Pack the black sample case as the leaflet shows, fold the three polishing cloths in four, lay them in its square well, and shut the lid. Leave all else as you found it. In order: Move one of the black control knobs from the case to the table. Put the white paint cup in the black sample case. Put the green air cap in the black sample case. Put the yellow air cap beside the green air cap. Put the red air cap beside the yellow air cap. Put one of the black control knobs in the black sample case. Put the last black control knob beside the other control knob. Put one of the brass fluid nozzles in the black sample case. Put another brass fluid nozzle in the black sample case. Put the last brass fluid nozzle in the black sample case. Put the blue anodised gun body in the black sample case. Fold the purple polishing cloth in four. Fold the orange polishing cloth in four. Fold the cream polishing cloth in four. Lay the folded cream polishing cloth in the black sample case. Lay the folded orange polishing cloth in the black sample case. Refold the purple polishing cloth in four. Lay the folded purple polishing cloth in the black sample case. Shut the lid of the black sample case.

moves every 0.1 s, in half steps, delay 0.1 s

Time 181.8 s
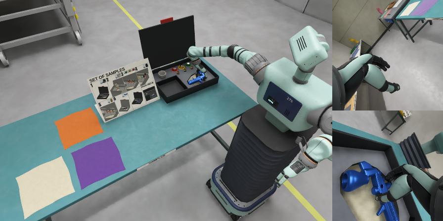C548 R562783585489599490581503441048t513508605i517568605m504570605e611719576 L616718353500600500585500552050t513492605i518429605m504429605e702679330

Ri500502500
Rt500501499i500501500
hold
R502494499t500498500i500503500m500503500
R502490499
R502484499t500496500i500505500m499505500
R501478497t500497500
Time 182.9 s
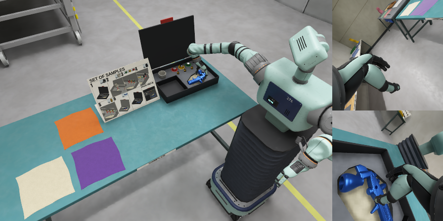C548 R563776585489599490581503441059t513504605i518575605m504575605e612713578 L616718353500600500585500552050t513492605i518429605m504429605e702679330

R501458497
R502478499
hold
R500498500
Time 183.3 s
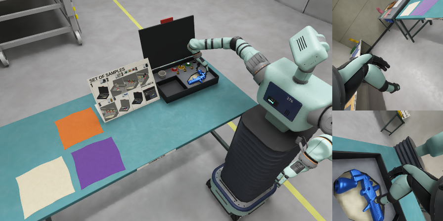C548 R563768585489599490581503441060t513503605i518575605m504575605e613706580 L616718353500600500585500552050t513492605i518429605m504429605e702679330

hold
R500494494500502500500 L499500498
R501490483499506498500 L496502499
R499482465501514497500 L489508499500502500500t500501500
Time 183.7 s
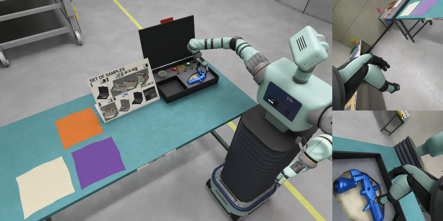C548 R562768585489599490581503441060t513503605i518575605m504575605e613706580 L616718353500600500585500552050t513492605i518429605m504429605e702680330

R495474441501524496500 L483514499500504500500
R493470427500528494500e516486503 L478518499500504500500i500499500
R491468423502530493500e511490503 L477518499500504500500
R491470421503530495500 L475518502501504502500m500499500
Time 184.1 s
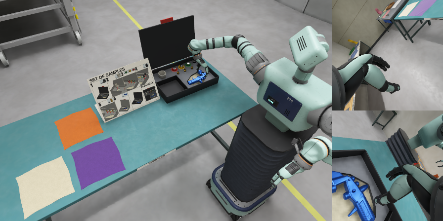C548 R561763573491599493571501429060t513503605i518575605m504575605e616703581 L612721353501600500586500550050t513492605i518429605m504429605e697685328

R490476419501530496500 L475518502501504502500
R487480416499530496500e499514498 L477518501500504500500t500501500
R482484413497528497500e497520497 L477516501500504500500
R478490408497528499500e492522496 L477518501500506500500i500499500
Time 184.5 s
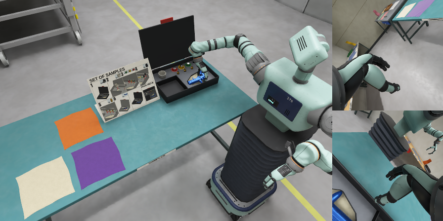C548 R559758556494600497553501415060t513503605i518575605m504575605e617703581 L606726353500600500588500548051t513492605i518429605m504428605e690692326

R477492406497528499500 L477518501
R479494406497528499500 L477518501501504502500t500501500m500499500
R477492406497528499500 L477516501499504503500
R477492406498528501500 L477516501498504501500i500499500
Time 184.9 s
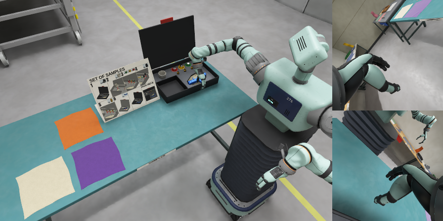C548 R554757535495600498533500406060t513503605i518575605m504575605e613707580 L600730354500600501590499544053t513493605i518428605m504428605e685698326

R477494406498528501500 L477516501500504500500
R479494404497528499500 L477518501501504502500t500501500m500499500
R479494406498528501500 L478518503501506502500
R477492406498528501500 L478516503i500499500
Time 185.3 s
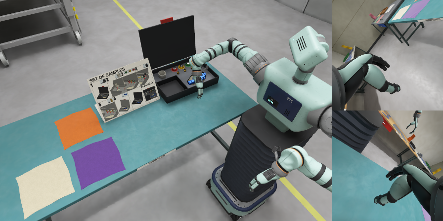C548 R549756517496600499515500401060t513503605i518575605m504575605e604708578 L596734354500600500591500542054t513494605i518427605m504427605e680703326

R477492406498528501500 L477516501500504500500
R477492406498528501500 L477518501500504500500t500501500
R477492406496528501500e428492467 L478518503501504502500
R477492406496530501500e425500457 L478516503499504503500m500499500
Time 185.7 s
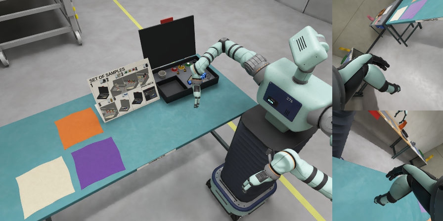C548 R544756493497600500491500400060t513503605i518575605m504575605e589705573 L589739354501600500592499538055t513494605i518426605m504427605e675708327

R479492406498528501500e425518451 L480516502498504501500
R477494406497528499500e428542442 L480518502500506500500t500501500i500499500
R477492406497528499500e434556433 L477516501
R479492404498528501500 L477516501501504502500t500501500m500499500
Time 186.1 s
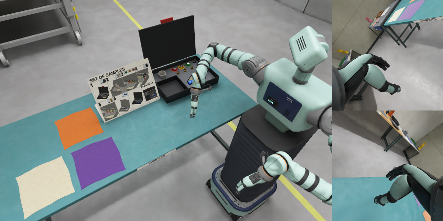C548 R538755473498600501470500405060t513503605i518575605m504575605e572708562 L584744355501600500594499535056t513495605i518426605m504426605e671713328

R479492404498528501500 L478518503501504502500
R477492404498528501500 L478518503500504500500t500501500i500499500
R477492406498528501500 L480516502500504500500
R477492406498528501500 L477516501499504503500m500499500
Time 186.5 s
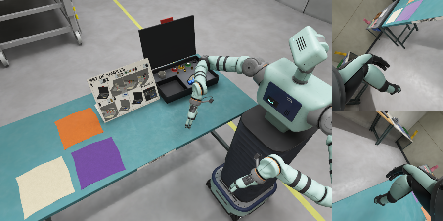C548 R534754454499600501453500412060t513503605i518575605m504575605e559720544 L579748355500600500595499533058t513496605i518426605m504425605e666716330

R479492406498528501500 L478516503499504503500
R482492420501524502500 L482514504500504500500
R488494445501516502500 L490508501
R495494472499508503500 L496502501501502502500
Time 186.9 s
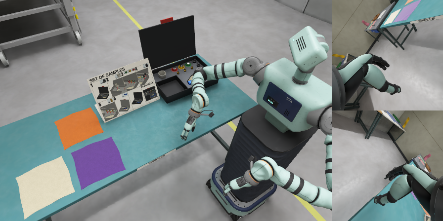C548 R528754432500600501434501425060t513503605i518575605m504575605e551724522 L573752355501600500596499529059t512496605i518425605m504424605e662720332

R501494491
R502496499498502501500
hold
hold
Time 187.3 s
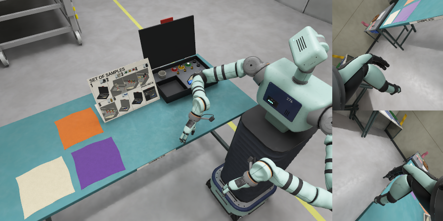C548 R528753428500600500431500427060t513503605i518575605m504575605e550725518 L572753355500600500596500528059t512496605i518425605m504424605e662720332

hold
hold
R503498503
hold
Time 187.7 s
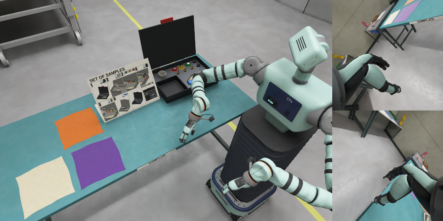C548 R527753428500600500431500428060t513503605i518575605m504575605e550725518 L572753355500600501596500528059t512496605i518425605m504424605e662720332

R501498502
R501498502
hold
hold
B505502497
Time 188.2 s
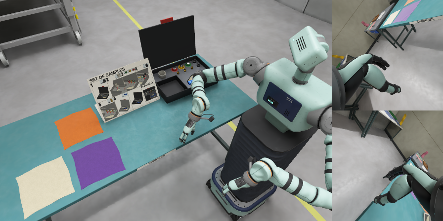C548 R527753428500600500431500428060t513503605i518575605m504575605e550725518 L572753355500600500596500528059t512496605i518425605m504424605e662720332

B514506493
B524511489
B533514484
B542517479
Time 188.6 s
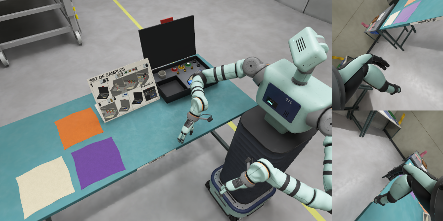C548 R525753428499600500430499429060t513503605i518575605m504575605e548725515 L569752354499600500596501527059t512496605i518425605m504424605e656720327

B549520476
B554523474
B557524472
B559524471
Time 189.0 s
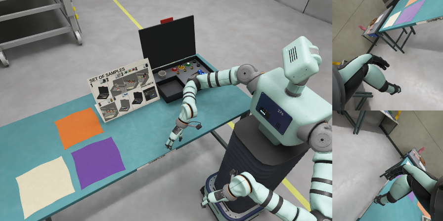C548 R507754417500600500425500434060t513503605i518575605m504575605e539725504 L545753340500600500598500519059t512496605i518425605m504424605e633720309

B560525471
B559525471
B555523473
B550520476
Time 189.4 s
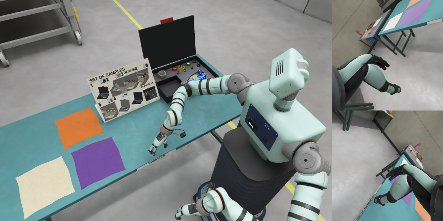C548 R490753409500600500420500441060t513503605i518575605m504575605e526725492 L521753329500600501599500511059t512496605i518425605m504424605e602720289

B544518479
B537516482
B528512486
B518507491
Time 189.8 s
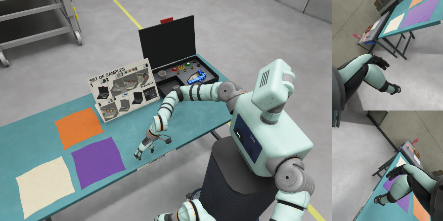C548 R471754402500600500415500447060t513503605i518575605m504575605e516725484 L496753320500600501600500504059t512496605i518425605m504424605e579720276

B508503496
L506494506498500501500 B503503497
L506494506 B504507492
B507512485
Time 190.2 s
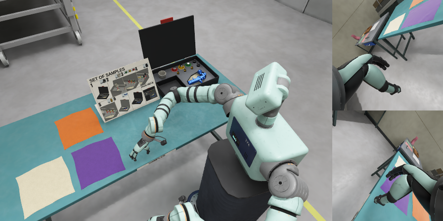C548 R467754401500600500414500449060t513503605i518575605m504575605e513725482 L491753318500600501600500502059t512496605i518425605m504424605e572720272

B511517478
B515522471
B518527464
B521532458
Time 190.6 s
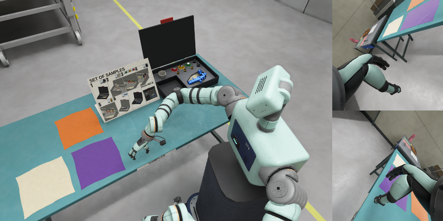C548 R465753402500600500411500455060t513503605i518575605m504575605e516725478 L483753318500600500600500495059t512496605i518425605m504424605e561720266

B525536453
B528540447
B531544442
B533547438
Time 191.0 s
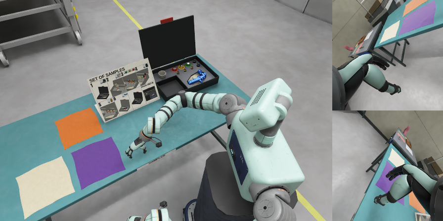C548 R461753403500600500405500468060t513503605i518575605m504575605e523725472 L467753318500600500598500481059t512496605i518425605m504424605e536720255

B535549434
B538552431
B539554428
B540556426
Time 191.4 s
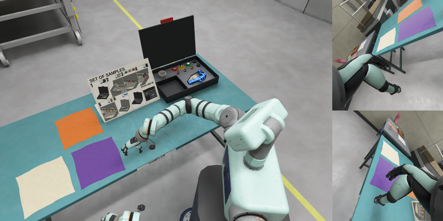C548 R456753406500600500401500488060t513503605i518575605m504575605e530725460 L444753321500600500592500461059t512496605i518425605m504424605e499720246

B541557425
B542557424
B542557423
B542557424
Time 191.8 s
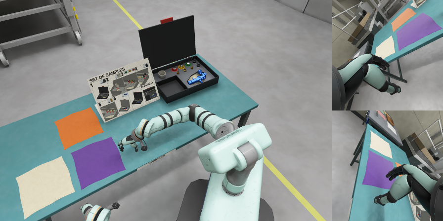C548 R450753410500600500401500511060t513503605i518575605m504575605e535725446 L419753330500600500580500441059t512496605i518425605m504424605e455720245

B541556425
B540554427
B539553429
B537551432
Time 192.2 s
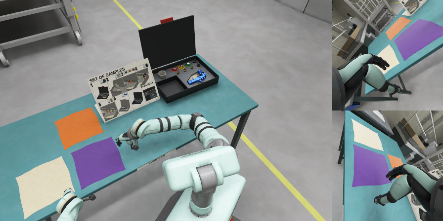C548 R445753416500600500406500534060t513503605i518575605m504575605e537725431 L397753346500600500564500423059t512496605i518425605m504424605e412720254

B534548436
B532545440
B530542445
B527538450
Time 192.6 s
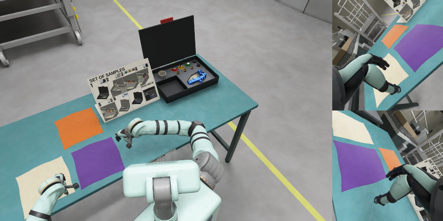C548 R443753421500600500415500552060t513503605i518575605m504575605e536725418 L381753363500600500548500412059t512496605i518425605m504424605e378720270

B523534455
B520530461
B517525468
B514520474
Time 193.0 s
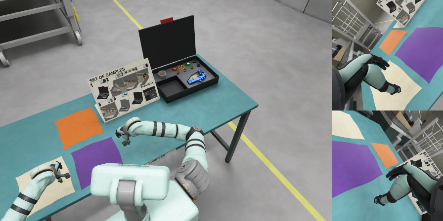C548 R442754426500600500422500563060t513503605i518575605m504575605e533725409 L373753375500600500536500407059t512496605i518425605m504424605e356720285

B510515480
B506510487
hold
L506494498
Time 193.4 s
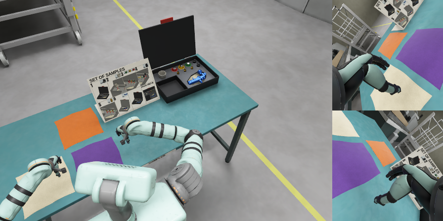C548 R441754428500600500427500569060t513503605i518575605m504575605e532725405 L369753383500600500529500404059t512496605i518425605m504424605e346720293

hold
hold
hold
hold
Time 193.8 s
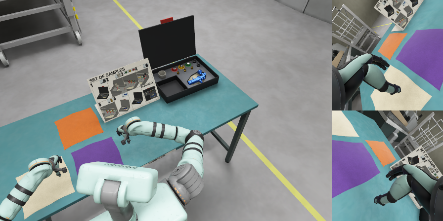C548 R442753428500600500428500569060t513503605i518575605m504575605e532725405 L370753383500600500529500404059t512496605i518425605m504424605e346720293

hold
hold
hold
hold
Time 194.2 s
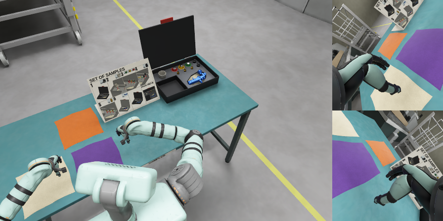C548 R442753428500600500427500569060t513503605i518575605m504575605e532725405 L369753383500600500529500404059t512496605i518425605m504424605e346720293

R494502502t500501500i500499500m500499500 L502502506m500501500
R485510507500502500500t500502500i500497500m500497500 L499510517t500497500i500503500m500502500
R473520515500506500500t500503500i500498500m500499500 L501520534500498500500t500500499i500502500
R463528523500508500500t500509500i500494500m500497500 L501528548t500498500i500502500
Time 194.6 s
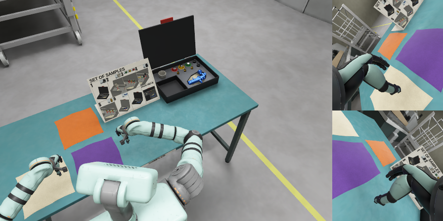C548 R441754428500600500428500569059t513503605i518575605m504575605e530726405 L369754384500600500529500404059t512496605i518425605m504425605e347721295

R459532524500508500500t500504500i500497500m500496500 L501532554500498500500t501487500i500509500m500506500
R459532524503508501500t500504500i500496500m500497500 L501532554503496501500t500495500i500505500m500505500
R459532524503508501500t500501500 L501532552t500497500i500503500m500505500
R459532524501508502500t500504500i500495500m500495500 L501532552501498502500t500495499i500505499m500504499
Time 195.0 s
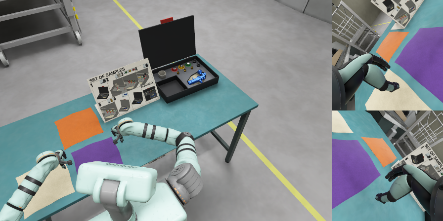C548 R432761434500600499432501573048t513509605i517570605m504571605e520730405 L369761395501600499530499405046t513489605i518431605m504429605e352725304

R459532524501508502500 L501532552t500499500i500502500m500502500
R459534524502508499500t500504500i500495500m500495500 L501532554503498501500t500496500i500503500m500502500
R459534524502508499500t500501500i500499500m499500500 L501532554503496501500t501487498i500509499m500506500
R459532524503508501500t500506499i500496499m500498500 L501532552t500497500i500503500m500504500
